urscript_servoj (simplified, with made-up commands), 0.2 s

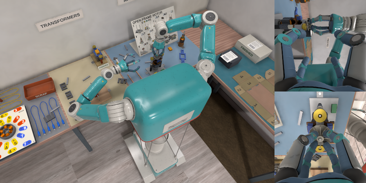R joints 104 63 -83 119 -71 82 117, 388 -178 170, -1 1 -100, -75 66 1, 19, tips 0 -15 128, 17 0 127, 0 18 122, -17 0 127. L joints 40 46 -40 126 -77 25 8, 372 4 204, 8 -100 -1, 70 5 71, 76, tips 0 44 123, 45 0 123, 0 -45 123, -45 0 123. Torso joints 367. Base. Camera -368 390 1128, 47 -26 -84, -46 -89 1
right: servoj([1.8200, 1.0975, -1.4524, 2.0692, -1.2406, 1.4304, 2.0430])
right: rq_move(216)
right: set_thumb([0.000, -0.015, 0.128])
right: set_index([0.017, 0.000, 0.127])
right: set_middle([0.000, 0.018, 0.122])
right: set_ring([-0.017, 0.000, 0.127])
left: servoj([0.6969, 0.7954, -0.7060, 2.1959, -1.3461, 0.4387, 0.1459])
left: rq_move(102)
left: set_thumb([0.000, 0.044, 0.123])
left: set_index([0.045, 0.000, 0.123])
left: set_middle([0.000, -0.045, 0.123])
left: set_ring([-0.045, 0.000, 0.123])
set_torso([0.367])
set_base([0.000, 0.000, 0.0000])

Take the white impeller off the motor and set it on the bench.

right: servoj([1.8308, 1.1007, -1.4445, 2.0662, -1.2265, 1.4413, 2.0406])
right: rq_move(246)
right: set_thumb([0.000, 0.017, 0.107])
right: set_index([-0.021, 0.000, 0.101])
right: set_middle([0.000, -0.004, 0.108])
right: set_ring([0.022, 0.000, 0.100])
left: servoj([0.6948, 0.7958, -0.7060, 2.1971, -1.3462, 0.4385, 0.1453])
left: rq_move(101)
left: set_thumb([0.000, 0.045, 0.123])
set_base([0.000, 0.000, 0.0007])
